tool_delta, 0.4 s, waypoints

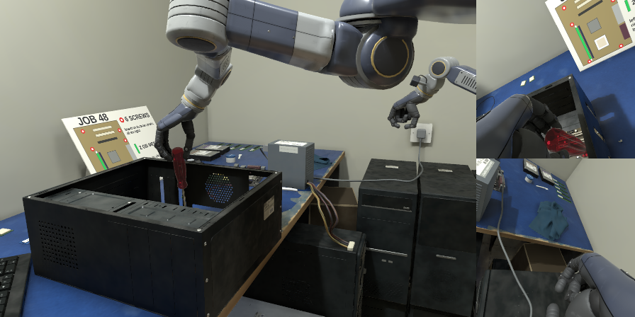R 563 218 1285, 0 100 0, -54 0 84, 8, tips 18 31 106, 18 63 108, 7 43 74, -10 40 66, -22 39 60. L -154 211 929, 5 100 7, 98 -3 -20, 22, tips 15 -29 124, 21 -69 125, 3 -65 125, -13 -62 121, -28 -65 109. Base. Camera 411, 0 24 97, 100 2 0

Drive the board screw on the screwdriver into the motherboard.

R500500501500500500501t500500500i499500500m499500500r500500499l500500500 L503500500494500397485t504464483i499527489m501510495r500500500l500499500 B500500500
